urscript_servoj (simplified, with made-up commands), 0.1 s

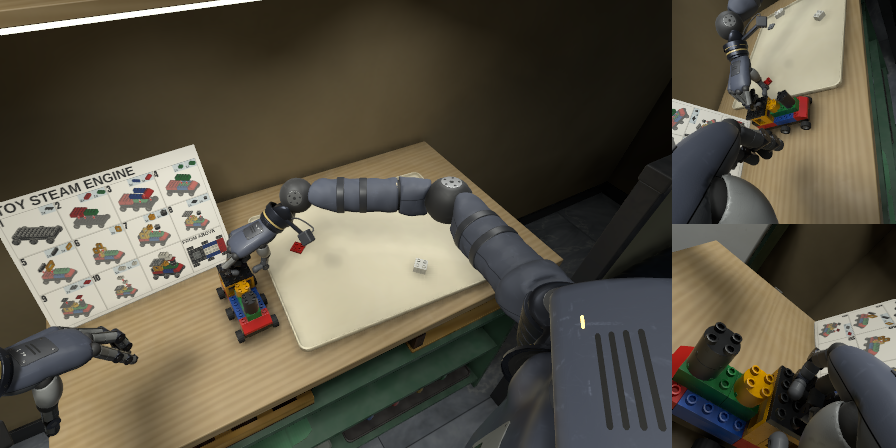R joints 78 50 -83 75 114 -46 -43, 649 -226 84, 12 17 -98, 56 80 20, 17, tips 17 24 106, 17 69 104, 6 43 74, -10 41 66, -21 39 59. L joints 87 23 -53 57 101 -100 -57, 612 132 256, 0 0 -100, 8 100 0, 96, tips 15 12 123, 21 -106 124, 4 -106 125, -13 -107 122, -28 -104 102. Torso joints 638. Base. Camera 216 192 818, 32 -63 -71, -89 -46 2
right: servoj([1.3641, 0.8715, -1.4407, 1.3166, 1.9900, -0.8058, -0.7511])
right: rq_move(210)
right: set_thumb([0.017, 0.024, 0.106])
right: set_index([0.017, 0.069, 0.104])
right: set_middle([0.006, 0.043, 0.074])
right: set_ring([-0.010, 0.041, 0.066])
right: set_little([-0.021, 0.039, 0.059])
left: servoj([1.5197, 0.4098, -0.9285, 0.9877, 1.7603, -1.7402, -0.9921])
left: rq_move(0)
left: set_thumb([0.015, 0.012, 0.123])
left: set_index([0.021, -0.106, 0.124])
left: set_middle([0.004, -0.106, 0.125])
left: set_ring([-0.013, -0.107, 0.122])
left: set_little([-0.028, -0.104, 0.102])
set_torso([0.638])
set_base([0.000, 0.000, 0.0000])

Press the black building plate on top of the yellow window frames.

right: servoj([1.3500, 0.8549, -1.4549, 1.2882, 1.9832, -0.8162, -0.7625])
right: rq_move(208)
right: set_index([0.016, 0.071, 0.111])
right: set_middle([0.006, 0.044, 0.074])
left: servoj([1.5249, 0.3968, -0.9329, 0.9599, 1.7566, -1.7423, -1.0045])
set_torso([0.636])
set_base([0.000, 0.000, -0.0004])
